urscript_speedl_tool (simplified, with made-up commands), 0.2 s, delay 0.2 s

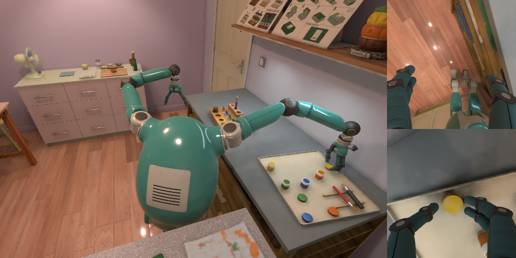R 751 764 789, 0 100 1, -2 1 -100, 46, tips 0 -32 145, 12 31 146, -12 31 146. L -116 647 1261, 0 100 0, 98 0 -21, 126, tips 0 75 145, 12 -74 147, -12 -74 147. Base. Camera 796, 1 56 83, 100 -1 0

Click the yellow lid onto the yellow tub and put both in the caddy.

right: speedl(in_tool([0.001, 0.001, 0.012, 0.00, 0.00, 0.00]), a=5)
right: rq_move(161)
right: set_thumb([0.000, 0.000, 0.000])
right: set_index([0.000, 0.000, 0.000])
right: set_middle([0.000, 0.005, 0.002])
left: speedl(in_tool([0.000, 0.000, 0.000, 0.00, 0.00, 0.00]), a=5)
left: rq_move(0)
left: set_thumb([0.000, 0.000, 0.000])
left: set_index([0.000, 0.000, 0.000])
left: set_middle([0.000, 0.000, 0.000])
set_base([0.000, 0.000, 0.00])
